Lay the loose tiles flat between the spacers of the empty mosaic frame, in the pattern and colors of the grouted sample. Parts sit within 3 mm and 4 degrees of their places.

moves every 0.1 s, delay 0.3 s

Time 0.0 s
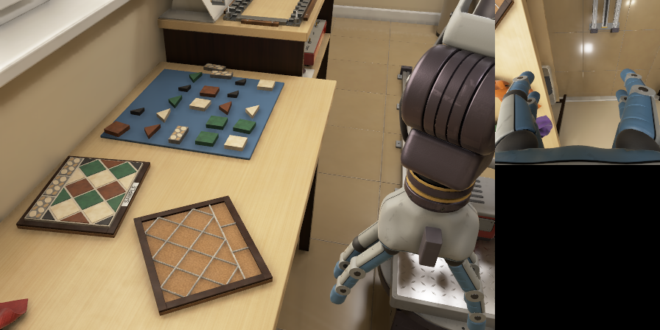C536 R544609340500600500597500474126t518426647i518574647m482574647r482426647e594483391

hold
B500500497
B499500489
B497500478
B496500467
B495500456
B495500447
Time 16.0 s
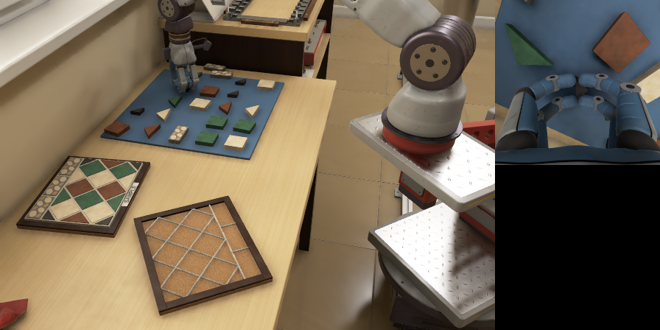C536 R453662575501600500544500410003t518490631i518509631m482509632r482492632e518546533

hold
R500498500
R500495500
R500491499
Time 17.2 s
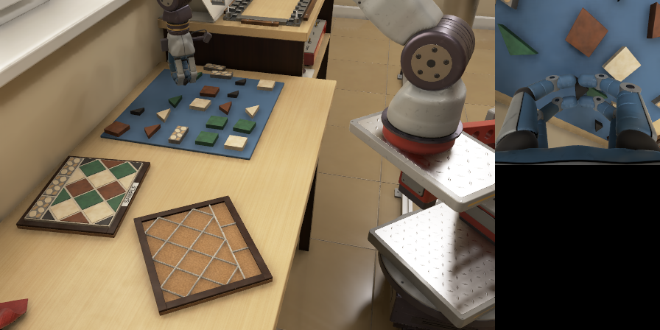C536 R453652564500600500537500407002t518491630i518509631m482509631r482492630e521536527

R504500444500506500500
R504500444499507499500
R505500444499507499500
R505500445500506500500
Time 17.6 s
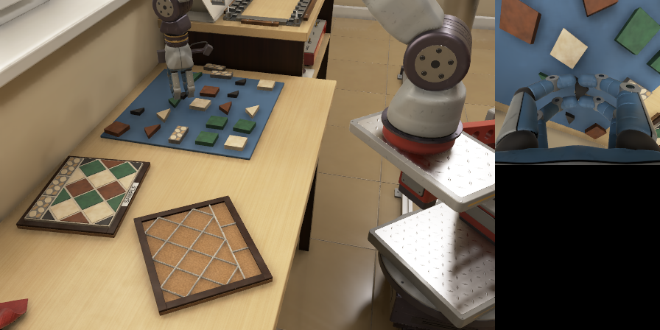C536 R455651540500600501527501404002t518491630i518509631m482509631r482492630e522528514

R504500445500506500500
R504499444499507500500t500501500i500495497
R504500444499507500500
R504500444500506500500
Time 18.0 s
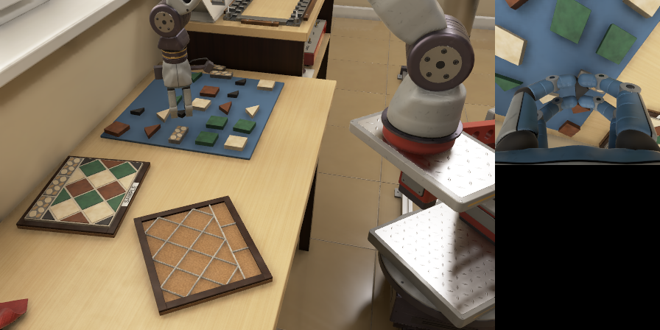C536 R457651516500600501518501402002t518491630i518509631m482509631r482492630e522523502

R504500444500506500500
R505500444499506500500
R505500445499507500500
R504500444500507500500
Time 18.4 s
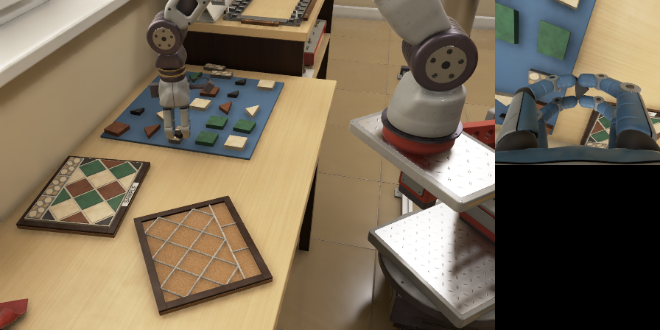C536 R458651491500600501508501400002t518491630i518509631m482509631r482492630e523520489

R504500444500506500500
R504500444499506500500
R504500445499507500500
R504500445500507500500
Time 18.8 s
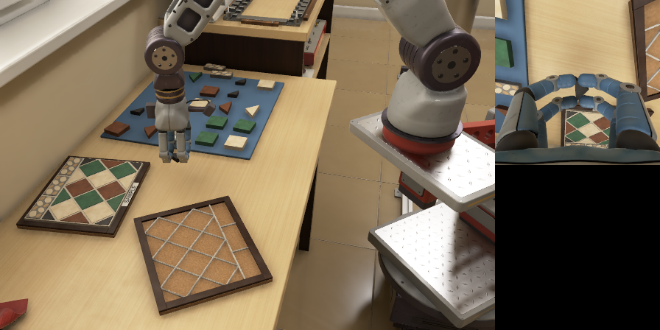C536 R460651467500600501498501400002t518491630i518509631m482509631r482492630e524519476

R504500444500506500500
R504500444499506500500m500494496r500503498
R504500444499506500500
R504500444499507500500
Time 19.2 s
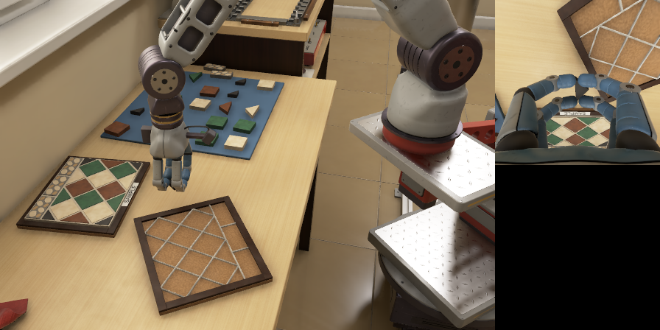C536 R462651443500600501488501401002t518491630i518509631m482509631r482492630e525521463

R505500444500507500500
R505500445500506500500
R504501445499506500500
R503501446499507500500
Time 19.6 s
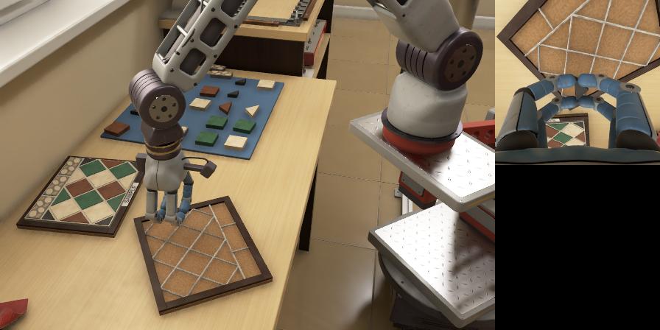C536 R464651418500600500478500403002t518491630i518509631m482509631r482491630e526524450

R504503450500507500500
R503507460500506500500
R502510470499506500500
R501510483499505500500
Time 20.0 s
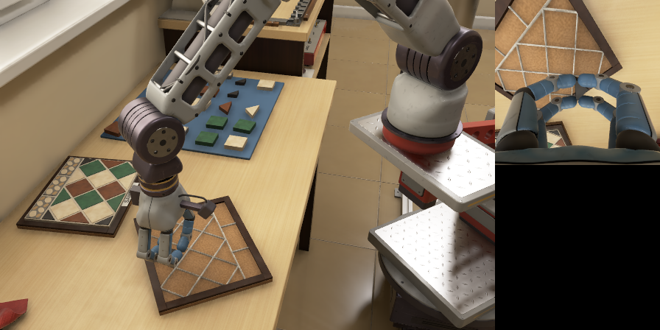C536 R465651395500600500468500405002t518491630i518509631m482509631r482491630e528530438

R501508493499504500500
R500505498
R500502500500501500500
hold
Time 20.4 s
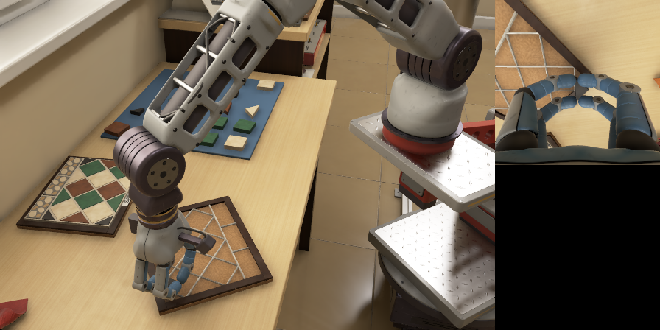C536 R466655384501600500461500408002t518491630i518509631m482509631r482491630e527537430

hold
R500500500
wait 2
R500504501500502500500
R501507502500504500500
R501509501
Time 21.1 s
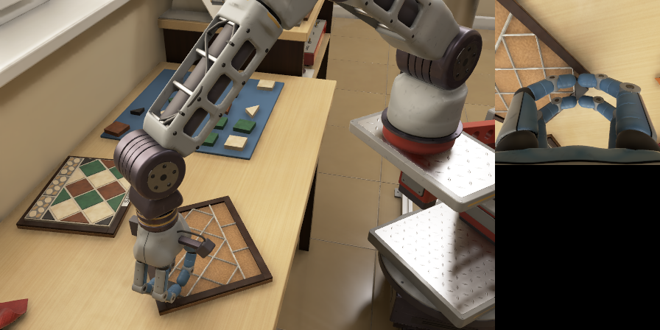C536 R466656383501600500459500409002t518491630i518509631m482509631r482491630e527538429

R500508500500501501500
R499509500
R500508500
R500506500
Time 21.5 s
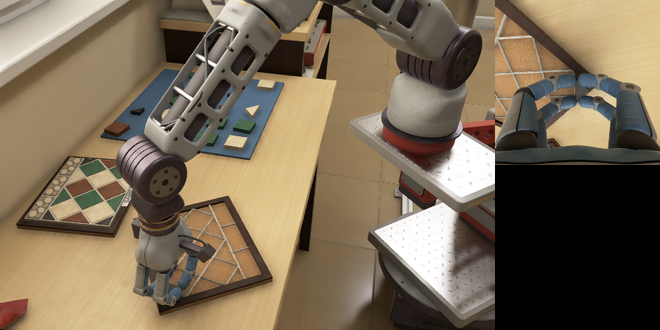C536 R466659384501600500456500410002t518491630i518509631m482509631r482491630e526539429

R500504500
hold
R500501500
hold
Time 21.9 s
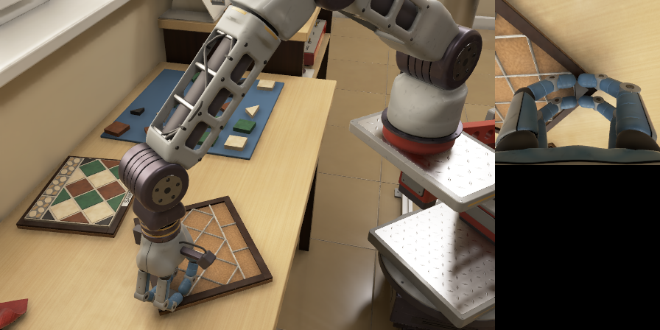C536 R466662384500600500456500410002t518491630i518509631m482509631r482491630e526540428

hold
hold
R500501500i500496497m500496497r500502500
Rt500501500i500499499m500499499r500501500
Rt500499500i500501500m500501500r500499500
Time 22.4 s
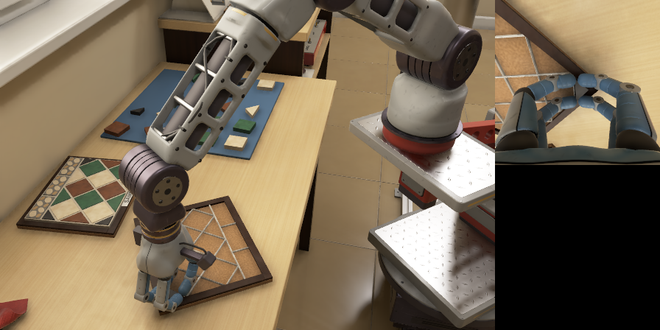C536 R466662384500600500456500410002t518491630i518509631m482509630r482491630e525540428

R500499500
R500493501t500499500i500501500m500501500r500499500
R499487503t500498500i500502500m500502500r500498500
R497481509500497500500t500496500i500505500m500505500r500496500
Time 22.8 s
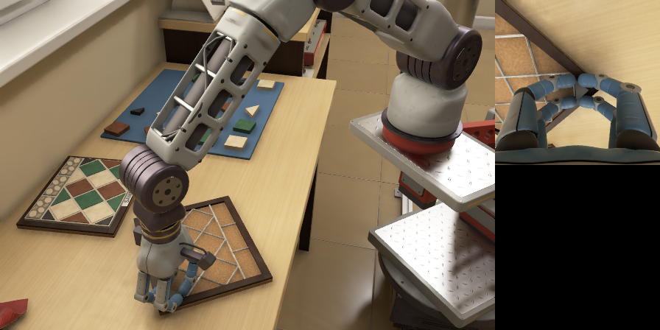C536 R466663384500600500456500410003t518490630i518509631m482509630r482491630e525541428

R495477518500494500500t500493500i500508500m500508500r500492500
R491480532500492500500t500490501i500510500m500510500r500490500
R488486543501491501500t500489500i500511500m500511500r500489500
R486493549501492501500t500493500
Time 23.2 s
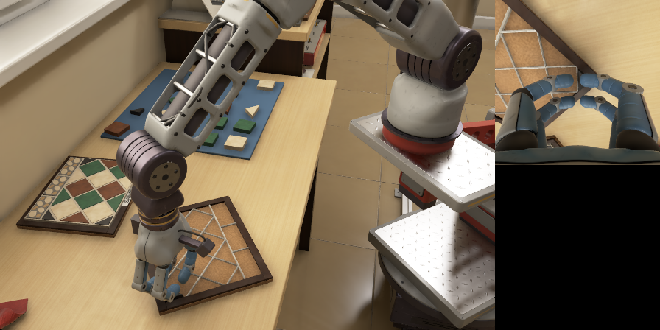C536 R466658386500600500457500410008t518488631i518511631m482511630r482489630e526537430

R486497551501492501500
R485500552501492501500
R486500552501492501500
R485500552500492501500
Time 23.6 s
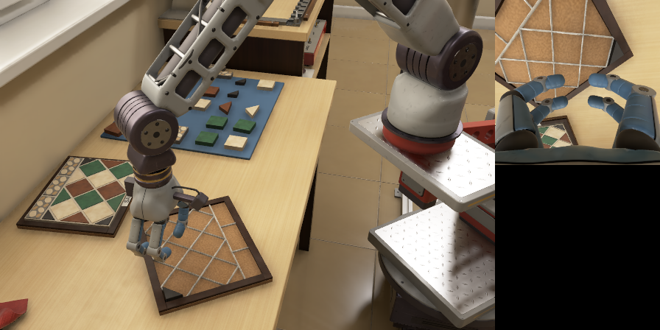C536 R460651405498600500470500405032t518475631i518524631m482524630r482476630e526530440

R486500552501492501500
R485500552501492501500
R486500552501492501500
R486500552501492501500
